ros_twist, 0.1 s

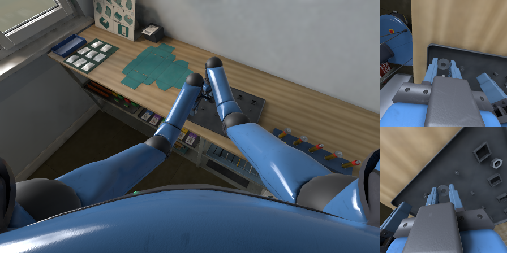R 668 -119 46, 0 0 -100, 53 -85 0, 29. L 569 -29 47, 1 0 -100, 88 -48 0, 30. Base. Camera 96 -1 756, 47 -1 -88, -2 -100 0

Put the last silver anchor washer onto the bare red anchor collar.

right_twist: {linear: {x: 0.035, y: -0.082, z: 0.182}, angular: {x: 0.00, y: 0.00, z: 0.00}}
right_gripper: {position: 0.000}
left_twist: {linear: {x: 0.111, y: -0.009, z: 0.175}, angular: {x: -0.01, y: -0.01, z: -0.12}}
left_gripper: {position: 0.001}
cmd_vel: {linear: {x: 0.000, y: 0.000}, angular: {z: 0.00}}
